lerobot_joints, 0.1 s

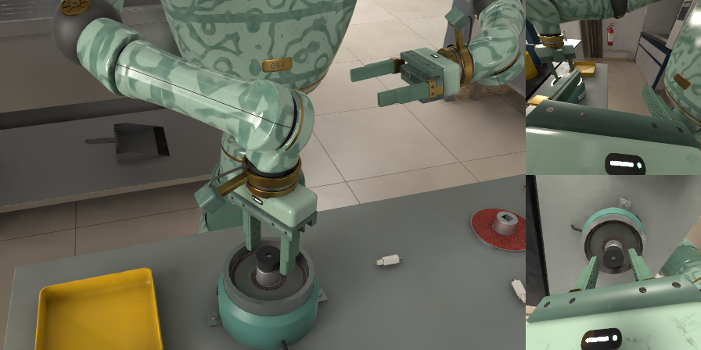R joints 71 19 -79 66 -142 103 74, 543 -127 116, 0 0 -100, -86 -51 0, 52. L joints 22 49 -37 112 -70 63 -105, 354 90 242, -5 -99 -14, -98 8 -16, 110. Torso joints 437. Camera 1011 -269 620, -77 21 -61, 27 96 1
{"right_j1.pos": 71.4, "right_j2.pos": 18.7, "right_j3.pos": -78.9, "right_j4.pos": 65.9, "right_j5.pos": -142.2, "right_j6.pos": 102.6, "right_j7.pos": 73.6, "right_grip.pos": 48, "left_j1.pos": 21.7, "left_j2.pos": 49.4, "left_j3.pos": -36.9, "left_j4.pos": 112.3, "left_j5.pos": -69.9, "left_j6.pos": 62.8, "left_j7.pos": -105.3, "left_grip.pos": 100, "t1.pos": 437.1}

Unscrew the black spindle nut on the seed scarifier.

{"right_j1.pos": 70.3, "right_j2.pos": 18.5, "right_j3.pos": -78.8, "right_j4.pos": 65.3, "right_j5.pos": -142.5, "right_j6.pos": 101.2, "right_j7.pos": 73.9, "right_grip.pos": 48, "left_j1.pos": 21.7, "left_j2.pos": 49.4, "left_j3.pos": -37.0, "left_j4.pos": 112.3, "left_j5.pos": -69.9, "left_j6.pos": 62.8, "left_j7.pos": -105.3, "left_grip.pos": 100, "t1.pos": 437.1}
